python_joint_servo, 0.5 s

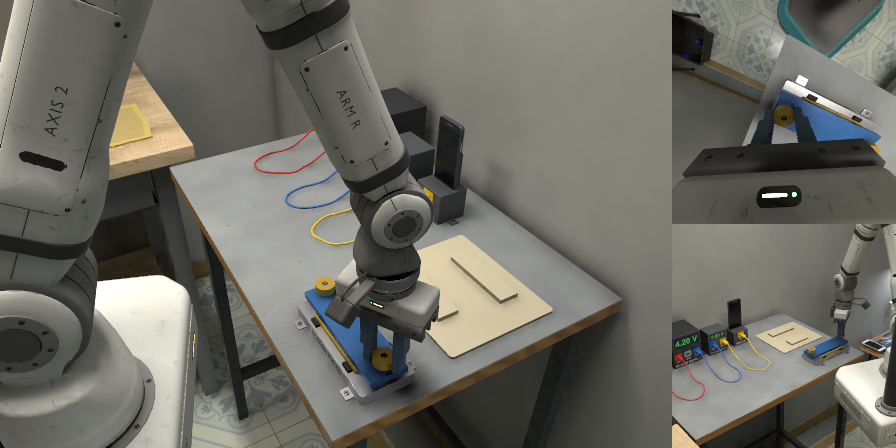R joints -7 20 137 0 22 -43, 411 41 58, 0 0 -100, -77 64 0, 29. Torso joints 526. Camera 288 -419 598, 11 81 -58, 99 -15 -2
arm.servo_j([-0.116, 0.358, 2.390, -0.003, 0.391, -0.753])
arm.gripper.move(0.029)
torso.move(0.526)

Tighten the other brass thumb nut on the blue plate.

arm.servo_j([-0.120, 0.358, 2.391, -0.012, 0.392, 0.382])
arm.gripper.move(0.021)
